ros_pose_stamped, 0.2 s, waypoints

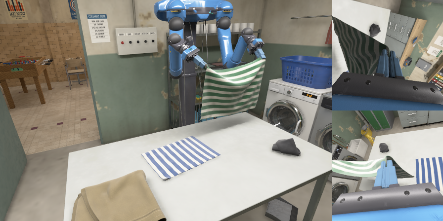R 587 -303 1287, 69 44 -58, 34 -90 -28, 2. L 583 137 1287, 76 -8 -64, 64 1 77, 6. Base. Camera 1487 -909 1476, -85 36 -39, 40 92 -3
right_pose: {position: {x: 0.5873, y: -0.3027, z: 1.2871}, orientation: {x: -0.882, y: -0.097, z: -0.414, w: 0.203}}
right_gripper: {position: 0.0020}
left_pose: {position: {x: 0.5830, y: 0.1372, z: 1.2872}, orientation: {x: 0.651, y: 0.629, z: 0.271, w: 0.326}}
left_gripper: {position: 0.0059}
base: {forward: 0.0000, left: 0.0000, turn_left: 0.000}

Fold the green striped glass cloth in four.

right_pose: {position: {x: 0.5870, y: -0.3046, z: 1.2868}, orientation: {x: -0.882, y: -0.097, z: -0.414, w: 0.204}}
right_gripper: {position: 0.0000}
left_pose: {position: {x: 0.5828, y: 0.1356, z: 1.2875}, orientation: {x: 0.651, y: 0.629, z: 0.272, w: 0.326}}
left_gripper: {position: 0.0071}
base: {forward: -0.0016, left: 0.0189, turn_left: 0.000}
